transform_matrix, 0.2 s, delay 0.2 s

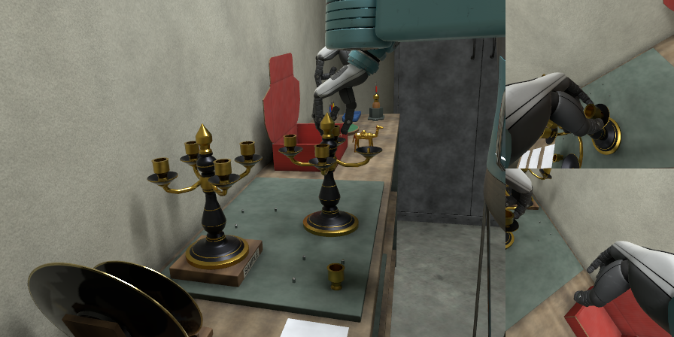R 470 -302 263, 0 0 -100, 95 32 0, 28, tips 15 17 124, 15 76 125, 6 44 74. L 438 -95 201, 0 -1 -100, -95 -32 0, 17, tips 15 -24 124, 15 -69 125, 6 -43 74. Camera 288 810 408, 34 -89 -30, -94 -33 -8
right matrix: -0.324 0.946 -0.003 0.470 0.946 0.324 0.001 -0.302 0.001 -0.003 -1.000 0.263; gripper: 0.028; thumb: 0.015 0.017 0.124; index: 0.015 0.076 0.125; middle: 0.006 0.044 0.074
left matrix: 0.316 -0.949 0.000 0.438 -0.949 -0.316 -0.007 -0.095 0.006 0.002 -1.000 0.201; gripper: 0.017; thumb: 0.015 -0.024 0.124; index: 0.015 -0.069 0.125; middle: 0.006 -0.043 0.074

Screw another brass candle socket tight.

right matrix: -0.324 0.946 -0.002 0.471 0.946 0.324 0.001 -0.302 0.002 -0.002 -1.000 0.263; index: 0.015 0.077 0.125; middle: 0.006 0.044 0.073
left matrix: 0.385 -0.923 0.000 0.438 -0.923 -0.385 0.000 -0.093 0.000 0.000 -1.000 0.201; gripper: 0.016
